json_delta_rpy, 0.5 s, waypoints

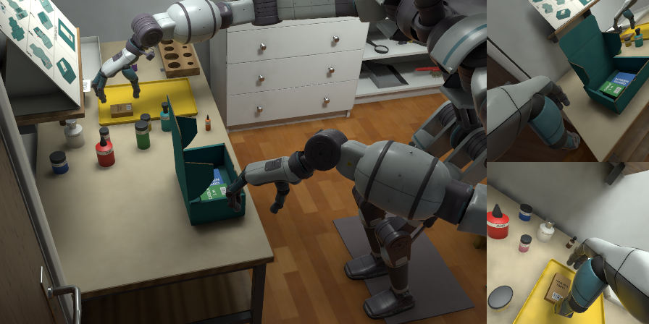R 965 -399 882, 0 0 -100, 100 -4 0, 89, tips 22 3 153, 30 112 155, 6 113 154. L 686 303 980, 13 -4 -99, -93 34 -14, 70, tips 22 -13 153, 29 -103 155, 6 -103 154. Base. Camera 980 1175 1913, -21 -72 -66, -96 26 2

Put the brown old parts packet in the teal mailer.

{"right": {"position": {"x": -1.4, "y": -1.4, "z": -55.0}, "rotation": {"roll": 0.0, "pitch": 0.1, "yaw": 0.5}, "thumb": {"thumb_x": -0.2, "thumb_y": -0.2, "thumb_z": 0.0}, "index": {"index_x": 0.0, "index_y": -0.4, "index_z": 0.0}, "middle": {"middle_x": 0.0, "middle_y": -0.7, "middle_z": -0.5}}, "left": {"position": {"x": 0.0, "y": -0.1, "z": 0.1}, "grip": 0.58, "thumb": {"thumb_x": -0.3, "thumb_y": -0.3, "thumb_z": 0.4}, "index": {"index_x": 0.0, "index_y": 0.1, "index_z": 0.1}, "middle": {"middle_x": 0.0, "middle_y": 0.3, "middle_z": 0.2}}, "base": {"forward": -0.1, "left": 0.1, "turn_left": 0.0}}
